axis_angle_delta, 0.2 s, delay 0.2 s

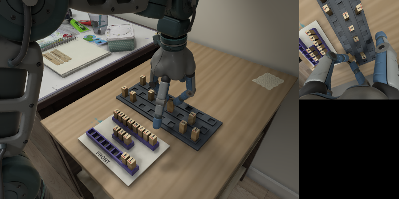R 600 -126 114, 0 -1 -100, 33 -94 1, 11, tips 0 -14 156, 104 0 153, 0 15 156, -103 0 154. Base. Camera 236 -398 499, 54 53 -65, 68 -73 -3

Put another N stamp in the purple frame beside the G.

position: -10.0 0.8 0.0; rotation: 0.00 0.01 1.00 38.3; gripper: 0.0; thumb: 0.0 0.8 -0.4; index: -0.6 0.0 0.3; middle: 0.0 -1.3 -0.7; ring: 0.3 0.0 0.1
base: 0.0 0.0 0.0
